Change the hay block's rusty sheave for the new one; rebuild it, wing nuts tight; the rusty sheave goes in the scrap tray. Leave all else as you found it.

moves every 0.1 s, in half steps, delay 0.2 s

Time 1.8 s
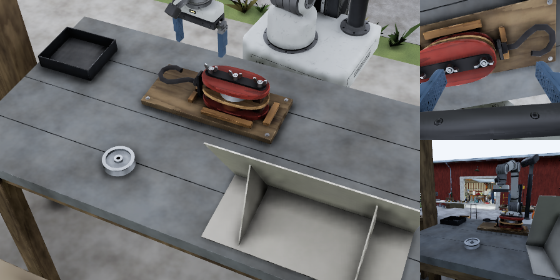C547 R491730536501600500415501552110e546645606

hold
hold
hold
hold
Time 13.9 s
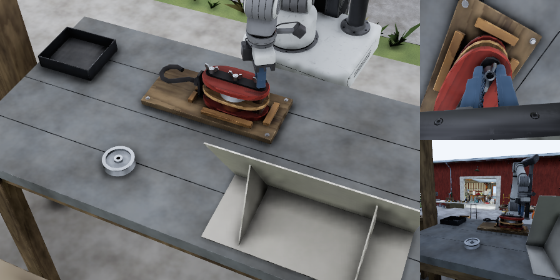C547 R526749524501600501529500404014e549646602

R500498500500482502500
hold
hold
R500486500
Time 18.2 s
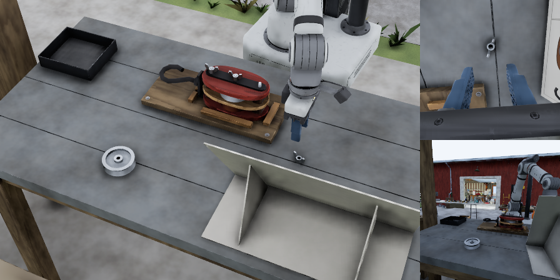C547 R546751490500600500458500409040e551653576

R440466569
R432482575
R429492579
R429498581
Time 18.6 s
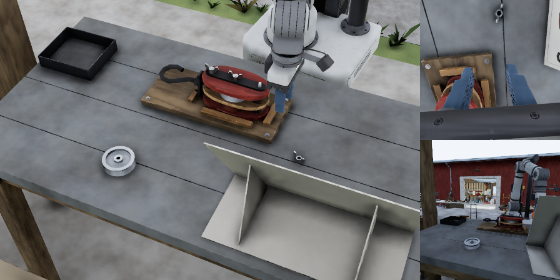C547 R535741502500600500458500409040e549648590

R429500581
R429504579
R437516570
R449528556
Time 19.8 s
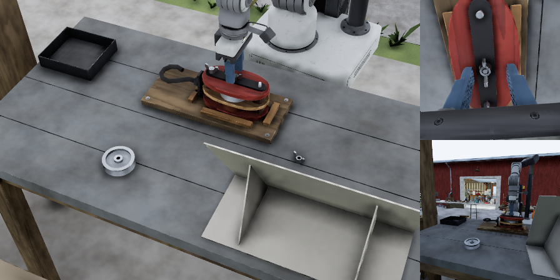C547 R511748530500600500458500409040e547645604

R457500493
R477500474
R494500462
R504500452
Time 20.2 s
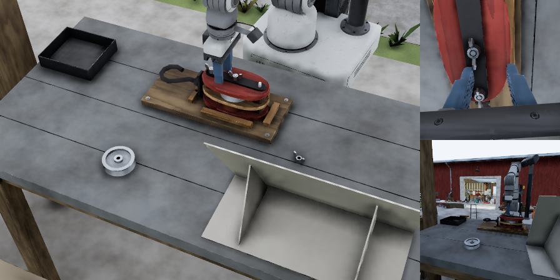C547 R503748529501600500458501409041e544646600

R522500466
R538500484
R545498489
R545498489
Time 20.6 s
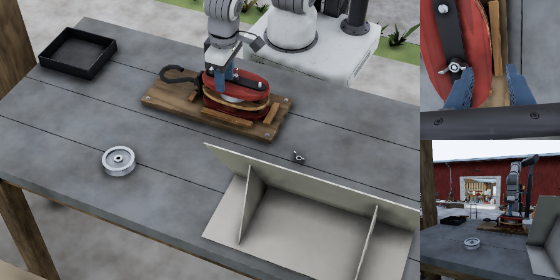C547 R507748522500600500458500409040e544647596

R534500505
R521500527
R507500541
R494500544
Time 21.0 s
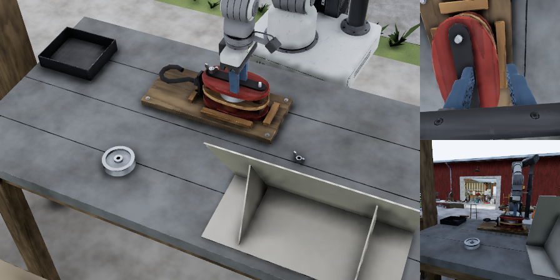C547 R514748523500600500458500409039e546646599

R479500532
R464498517
R455500511
R455500511
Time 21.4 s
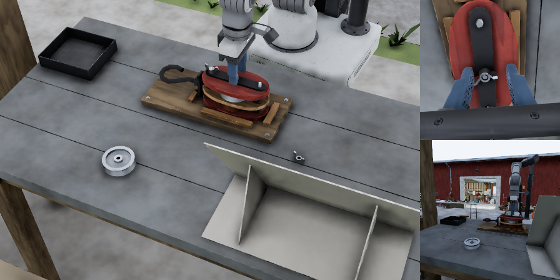C547 R510748529500600500458500409040e547646603

R466498495
R481498475
R492500461
R504500456
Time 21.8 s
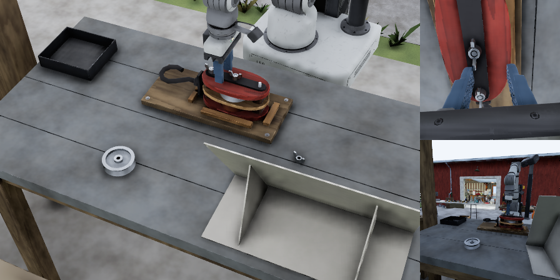C547 R503748528501600500458500409040e544646600

R521500468
R538500484
R547500490
R545500489
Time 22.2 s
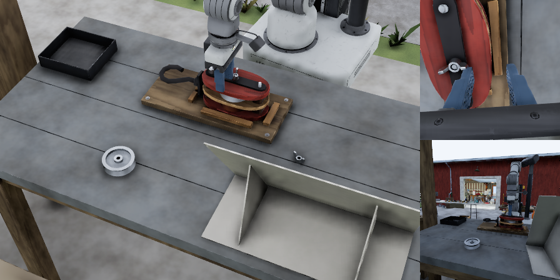C547 R507748522500600500458500409040e544647596

R532500505
R519498527
R507498541
R496498544
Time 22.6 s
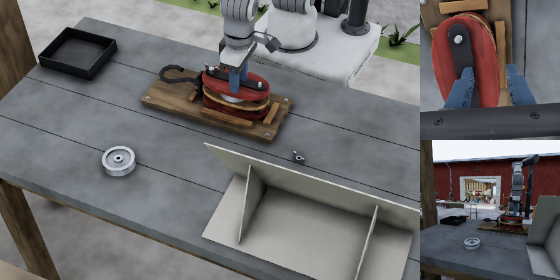C547 R514748523500600500458500409039e546646599

R479498532
R462498516
R454500512
R457500511
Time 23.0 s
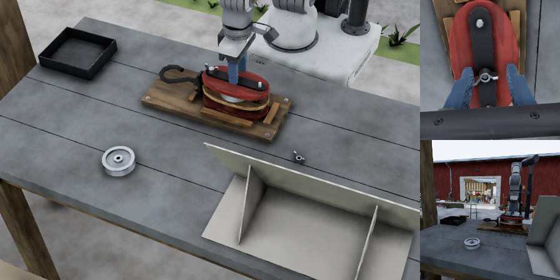C547 R509747529500600500458500409040e547645603

R468498495
R479500475
R493500459
R504500456
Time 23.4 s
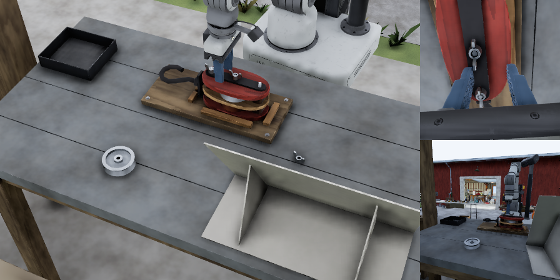C547 R503747528500600500458500409040e544646600

R521500468
R538500484
R547500490
R545500491
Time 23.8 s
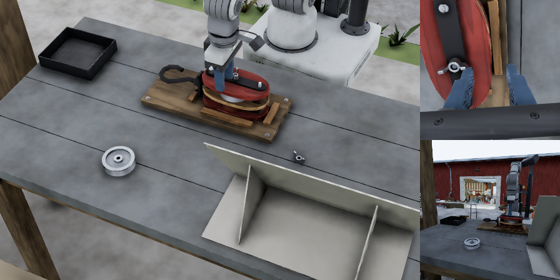C547 R507747522500600500458500409040e544647596

R532498505
R519498525
R507498541
R496498544
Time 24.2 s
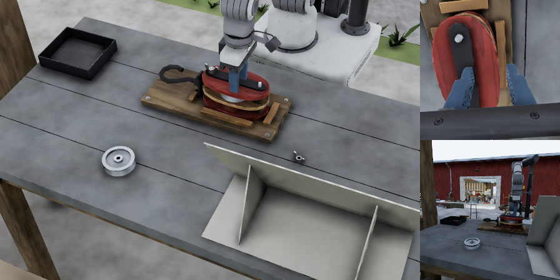C547 R514747523500600500458500409039e546646599

R479500532
R464500517
R454500512
R455500511
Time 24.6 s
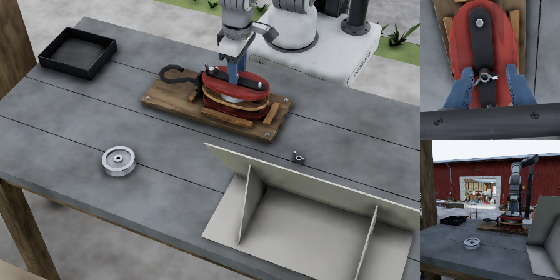C547 R510747529500600500458500409040e547645603

R466498495
R481500475
R493500459
R504500456
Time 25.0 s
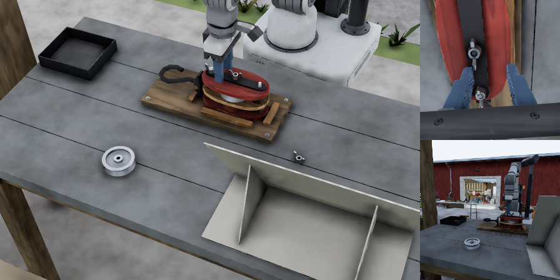C547 R503747528500600500458500409040e544646600

R521500468
R538500484
R545498489
R543498489
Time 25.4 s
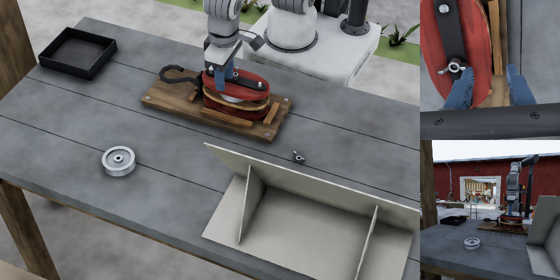C547 R507747522500600500458500409040e544647597

R534500505
R522500523
R512500521
R504500509
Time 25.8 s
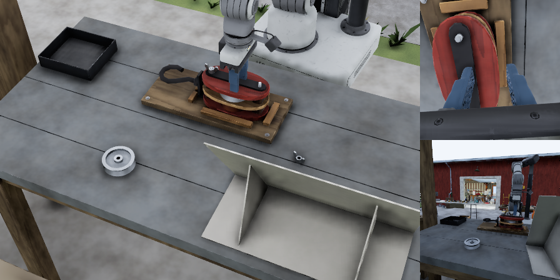C547 R514747523500600500458500409039e546646599

hold
hold
R498500520
R492500535
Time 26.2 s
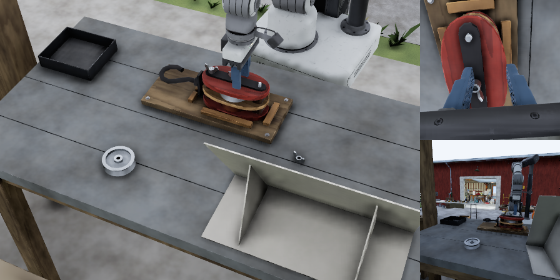C547 R514747524500600500458500409039e547646600

R477500532
R466500517
R479504510
R502510511
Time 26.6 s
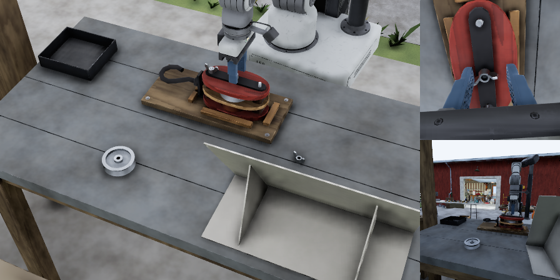C547 R511747529500600500458500409040e547645603

R510512508
R507512506
R501508504
hold
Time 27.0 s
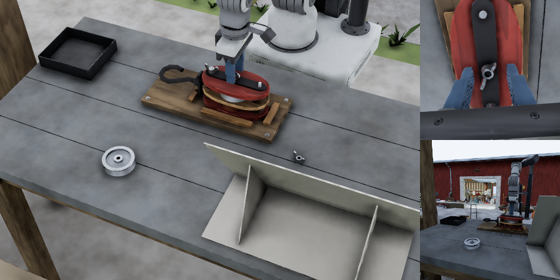C547 R511749531500600500458500409040e547645604

hold
R500498500500500500467
hold
hold
hold
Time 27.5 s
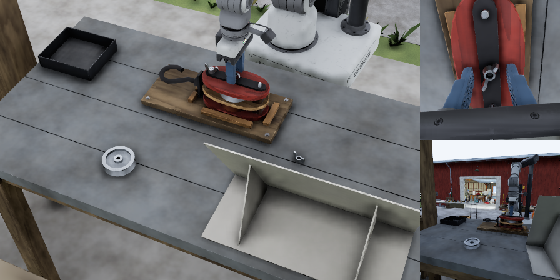C547 R511750531500600500458500409039e547645604

hold
hold
hold
hold
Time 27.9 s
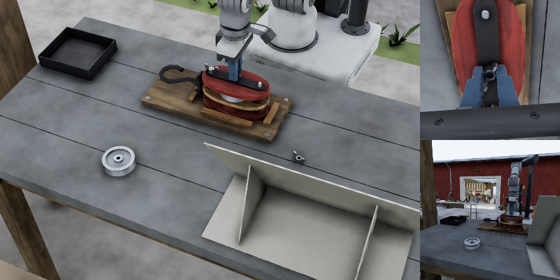C547 R511750531500600500458500409014e547645604

R500500498500496500500
R500500498500466500500
R500500498500432500500
R500498498500418500500
R500498498500416500500
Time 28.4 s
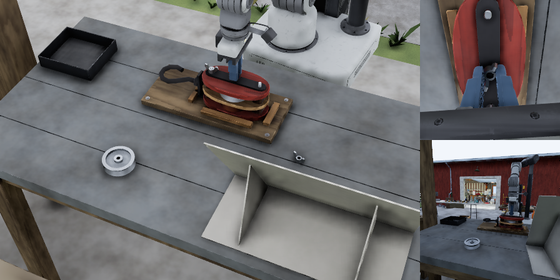C547 R511750531500600500474500403014e547645604

R500496498500414500500
R500494500500420500500
R500496500500450500500
hold
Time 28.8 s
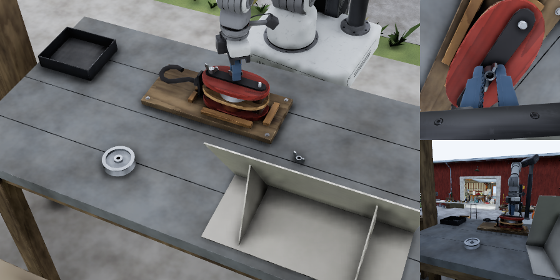C547 R511749531500600500536500407014e547645604

hold
hold
R498484500
R497470493500506500500
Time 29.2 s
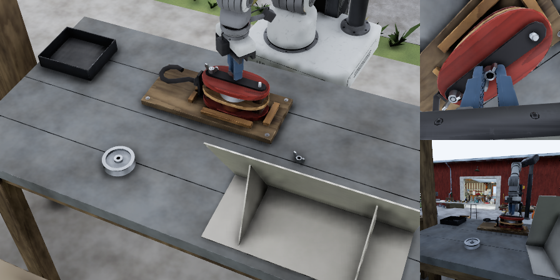C547 R511749531500600500549500413014e547645604

R488466473500518500500
R477472448500530500500
R464488422500540500500
R459506409500546500500
